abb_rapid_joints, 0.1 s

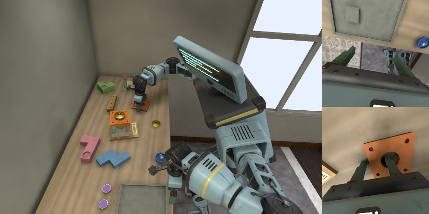R joints 110 55 -85 104 83 -88 63, 511 -298 834, 1 0 -100, -24 -97 0, 55. L joints 14 109 26 133 110 -84 43, 357 351 970, 0 0 -100, -10 -100 0, 110. Torso joints 358. Base. Camera 470 746 1717, -8 -76 -64, -100 4 7
T_ROB_R: MoveAbsJ [110.3,55.3,-84.6,104.2,83.2,-88.2,62.8], vmax, fine, tool0;
T_ROB_R: g_MoveTo 54.8;
T_ROB_L: MoveAbsJ [14.4,109.5,26.3,132.6,109.7,-84.1,43.1], vmax, fine, tool0;
T_ROB_L: g_MoveTo 110.0;
Set_torso [358.1];
Set_base [0.0,0.0,0.0];

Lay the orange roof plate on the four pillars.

T_ROB_R: MoveAbsJ [110.3,55.2,-84.6,104.1,83.2,-88.2,63.1], vmax, fine, tool0;
T_ROB_R: g_MoveTo 20.8;
